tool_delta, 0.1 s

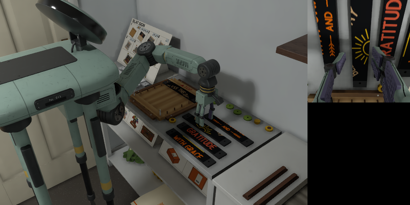R 194 793 1060, -1 100 0, -81 0 -59, 55. Base. Camera 848, -3 55 84, 100 5 0

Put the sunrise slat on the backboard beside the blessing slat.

R508504504500501500500
